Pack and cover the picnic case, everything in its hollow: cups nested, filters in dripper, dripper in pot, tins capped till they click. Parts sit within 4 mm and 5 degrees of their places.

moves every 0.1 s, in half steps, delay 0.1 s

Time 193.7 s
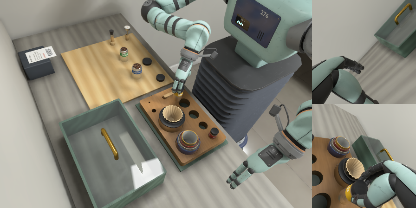C553 R537656381500600500451500413027t513519604i520558606m505559605e505629461 L565633296500600500585500553081t513510603i518411604m503411605e659581312

R578498432498486498500
R577504434498486498500
R567514441498488498500
R555526453
R535532472498496500500
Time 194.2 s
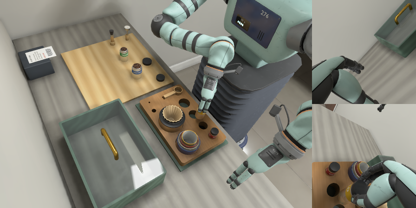C553 R557660363501600500460500408027t513519604i520558606m505559605e517630441 L565634296500600500585500553081t513510603i518411604m503411605e659581312

R517532488
R506520497
hold
hold
hold
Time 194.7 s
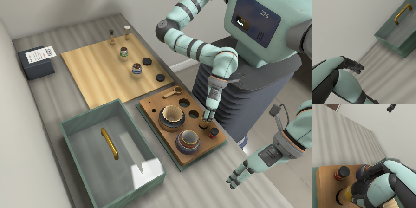C553 R559665361501600499462500408027t513519604i520558606m505559605e519633440 L565633296500600500585500553081t513510603i518411604m503411605e659581312

R500500502498502498500
R500506502
R500508502498500500500
R500512502
R500520504
R502528504
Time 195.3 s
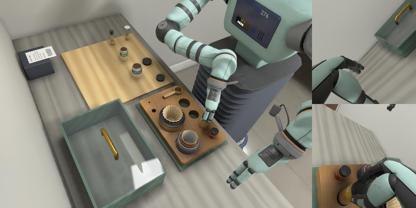C553 R559668361501600498461499408027t513519604i520558606m505559605e520635441 L565633296500600500585500553081t513510603i518411604m503411605e659581312

R500528502
R500524502
R500512504
hold
hold
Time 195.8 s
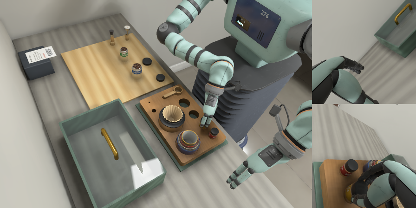C553 R559674361501600498461499408027t513519604i520558606m505559605e521637442 L565633296500600500585500553081t513510603i518411604m503411605e659581312

Rt501520494i499489497m500491497
Rt500507499i500496499m500497499
Rt500499500i500501500m500501500
Rt500499500m500501500
Rt500499500i499502500m500502500
Rt500498500i500502500m500502500
Rt500495500i500507500m500506500
Rt500495500m500506500
Rt500497500m500504500
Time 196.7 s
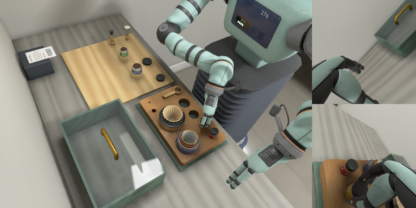C553 R559674361501600498461499408040t512513604i520565606m505565605e521637442 L565633296500600500585500553081t513510603i518411604m503411605e659581312

Rm501501500
R502494502
R500482502
R499468506t500498500i500502499m500502500
R491468521t500494500i500506499m500506500e481484508
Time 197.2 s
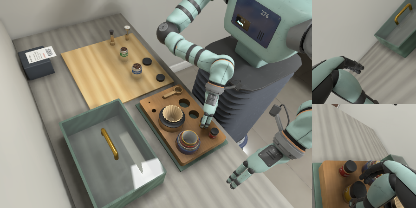C553 R559671362501600498461498408043t512512604i520567606m506567605e520636442 L565633296500600500585500553081t513510603i518411604m503411605e659581312

R477474541500502500500i500506500
R461484563500506500500
R452492582502510500500
R447498593502512500500
R445502593502512500500
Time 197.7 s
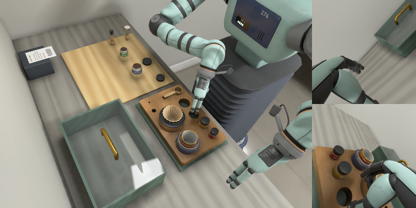C553 R548668380501600498455498411054t512506604i520573605m506572605e510636459 L565633297500600500585500553081t513510603i518411604m503411605e659581312

R443506594502512502500
R443508594502512502500e474488602
R445510595502512500500e479480607
R445512593502512500500e487476610
R443516594502512502500e498472613
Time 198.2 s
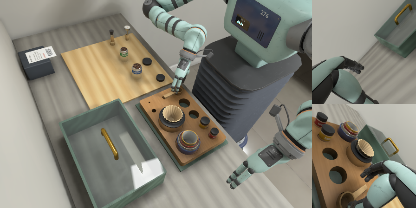C553 R532670405501600498445499416054t512506604i520573605m506572605e504633489 L565633296500600500585500553081t513510603i518411604m503411605e659581312

R445518593502512502500e506466612
R448524589502512500500e513462605
R453530580502510500500e517462593
R467532556
R482530532
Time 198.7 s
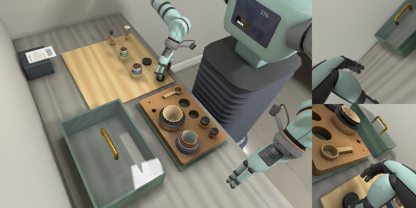C553 R519678427501600499438500422054t512506604i520573605m506572605e508624515 L565633297500600500585500553081t513510603i518411604m503411605e659581312

R492516515
hold
hold
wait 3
R502498500
hold
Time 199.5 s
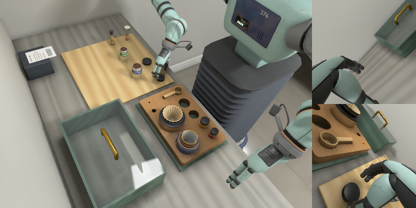C553 R518680428500600499438500422054t512506604i520573605m506572605e509623517 L565633297500600500585500553081t513510603i518411604m503411605e659581312

hold
hold
R500514500
R500528500500498502500t501504500i500498500m500497500
R500528502t501506500i500496500m500495500
R502522502i500496500
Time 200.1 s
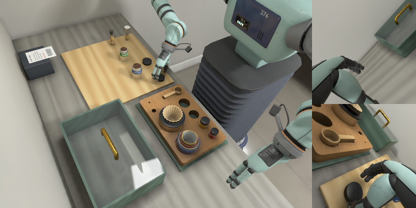C553 R518685428500600500439500421052t513508604i520572606m506571605e510626517 L565633297500600500585500553081t513510603i518411604m503411605e659581312

R500512502t500505500i500495500m500495500
Rt500504500i500495500m500495500
Rt500504500i500495500m500495500
Rt500504500i500495500m500495500
Rt500499500i500494500m500501500
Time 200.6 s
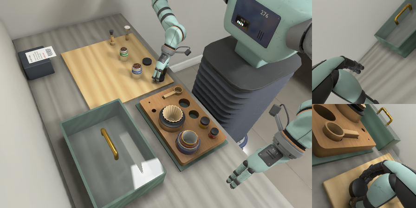C553 R518687428500600500439499421038t513514605i520565606m506564605e510627517 L565633297500600500585500553081t513510603i518411604m503411605e659581312

Ri500494500m500501500
Rt500506499i499498499m500497499
Rt501519496i499494498m499491498
Rt502523495i499493498m499490497
Rt501517497i499493499m500493499
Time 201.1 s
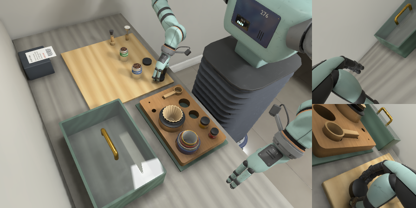C553 R517687428500600500439499421035t513515604i520562605m505562605e510627517 L565633297500600500585500553081t513510603i518411604m503411605e659581312

Rt501518496i499491498m500491498
hold
R502494502
R500474502
R495454505
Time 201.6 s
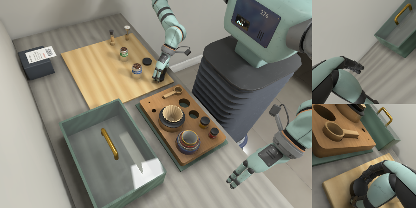C553 R518686428500600500439500421034t513516604i520562605m505562605e510626517 L565633297500600500585500553081t513510603i518411604m503411605e659581312

R482444514500504500500
R465440526500506500500
R444446539500508500500t501519496
R429456549500512500500t501520495i499490498m500490497e505414542
R422468556500516500500t501522494m500489496
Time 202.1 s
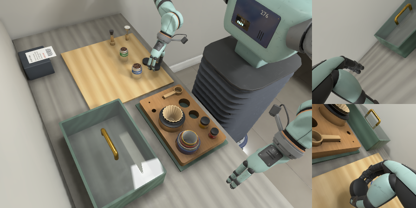C553 R507672435500600499434499424034t513516604i520562605m505562605e509608526 L565633297500600500585500553081t513510603i518411604m503411605e659581312

R416478559500518500500
R415484559500516500500t502524493i498488497m500488496
R416488559500516502500t502525493
R420494556500516502500m499487496
R426498551500514502500
